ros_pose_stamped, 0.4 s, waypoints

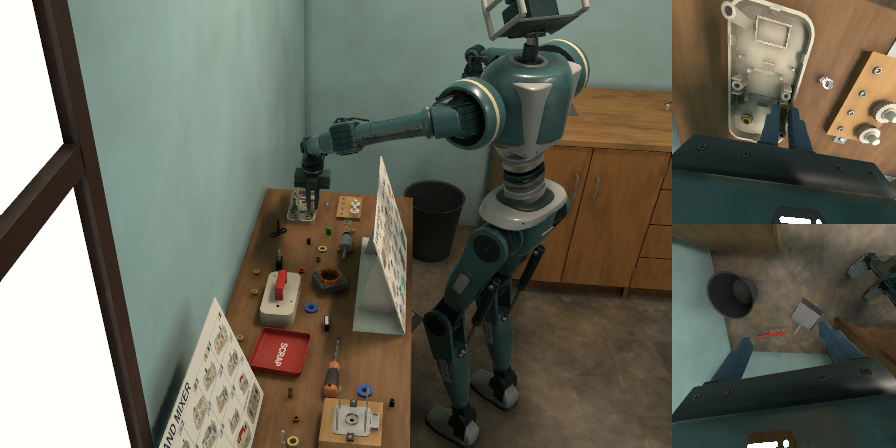R 498 -461 130, -1 0 -100, -83 55 1, 92. L 517 323 36, 0 0 -100, -75 -66 0, 13. Base. Camera -890 1630 1275, 58 -59 -56, -70 -71 2
right_pose: {position: {x: 0.4982, y: -0.4607, z: 0.1302}, orientation: {x: 0.473, y: -0.881, z: -0.001, w: 0.006}}
right_gripper: {position: 0.0922}
left_pose: {position: {x: 0.5167, y: 0.3229, z: 0.0359}, orientation: {x: -0.911, y: 0.413, z: -0.001, w: 0.000}}
left_gripper: {position: 0.0127}
base: {forward: 0.0000, left: 0.0000, turn_left: 0.000}

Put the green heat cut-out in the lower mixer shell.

right_pose: {position: {x: 0.4984, y: -0.4602, z: 0.1300}, orientation: {x: 0.473, y: -0.881, z: 0.000, w: 0.007}}
left_pose: {position: {x: 0.5137, y: 0.3250, z: 0.0799}, orientation: {x: -0.914, y: 0.405, z: 0.000, w: 0.000}}
left_gripper: {position: 0.0158}
